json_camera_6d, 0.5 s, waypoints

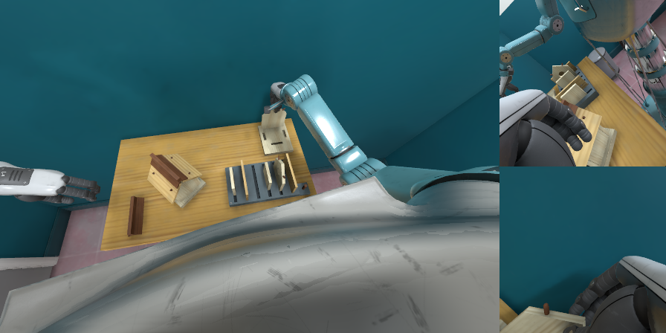R 99 -231 680, 0 30 95, -19 -94 30, 11, tips 16 33 124, 21 59 126, 4 60 126. L -409 75 422, 0 44 90, -98 18 -8, 38, tips 15 -20 124, 21 -73 125, 4 -73 125. Base. Camera 651, 0 -44 -90
{"right": {"position": [0.099, -0.231, 0.680], "rotation": [-0.983, 0.178, -0.053, -0.185, -0.937, 0.297], "gripper": 0.011, "thumb": [0.016, 0.033, 0.124], "index": [0.021, 0.059, 0.126], "middle": [0.004, 0.060, 0.126]}, "left": {"position": [-0.409, 0.075, 0.422], "rotation": [0.194, 0.883, -0.428, -0.981, 0.175, -0.082], "gripper": 0.038, "thumb": [0.015, -0.020, 0.124], "index": [0.021, -0.073, 0.125], "middle": [0.004, -0.073, 0.125]}, "base": [0.000, 0.000, 0.000]}

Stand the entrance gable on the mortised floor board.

{"right": {"position": [0.101, -0.206, 0.615], "rotation": [-0.879, 0.446, -0.166, -0.475, -0.842, 0.257], "gripper": 0.022, "thumb": [0.016, 0.028, 0.124], "index": [0.021, 0.065, 0.126], "middle": [0.004, 0.065, 0.125]}, "left": {"position": [-0.409, 0.075, 0.422], "rotation": [0.194, 0.883, -0.428, -0.981, 0.175, -0.083], "gripper": 0.038, "thumb": [0.015, -0.020, 0.124], "index": [0.021, -0.074, 0.126], "middle": [0.004, -0.073, 0.125]}, "base": [0.000, 0.000, 0.000]}
